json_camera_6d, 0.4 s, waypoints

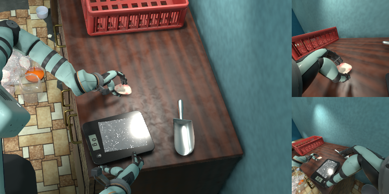R -75 178 1313, -42 -25 87, 89 -30 35, 81, tips 13 -10 103, 18 89 104, 3 90 105. L -89 -32 1751, 49 55 68, -35 84 -42, 40, tips 13 -13 104, 17 -66 105, 3 -66 105. Camera 1452, 11 -57 -82
{"right": {"position": [-0.075, 0.178, 1.313], "rotation": [-0.171, -0.920, -0.352, 0.889, -0.298, 0.347], "gripper": 0.081, "thumb": [0.013, -0.010, 0.103], "index": [0.018, 0.089, 0.104], "middle": [0.003, 0.090, 0.105]}, "left": {"position": [-0.089, -0.032, 1.751], "rotation": [0.799, 0.028, -0.601, -0.347, 0.838, -0.422], "gripper": 0.040, "thumb": [0.013, -0.013, 0.104], "index": [0.017, -0.066, 0.105], "middle": [0.003, -0.066, 0.105]}}

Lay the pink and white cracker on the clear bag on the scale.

{"right": {"position": [-0.075, 0.178, 1.313], "rotation": [-0.172, -0.920, -0.353, 0.890, -0.299, 0.346], "gripper": 0.081, "thumb": [0.013, -0.010, 0.103], "index": [0.018, 0.089, 0.104], "middle": [0.003, 0.090, 0.105]}, "left": {"position": [-0.091, -0.024, 1.761], "rotation": [0.800, 0.028, -0.600, -0.347, 0.837, -0.423], "gripper": 0.040, "thumb": [0.013, -0.013, 0.104], "index": [0.018, -0.066, 0.106], "middle": [0.003, -0.066, 0.105]}}
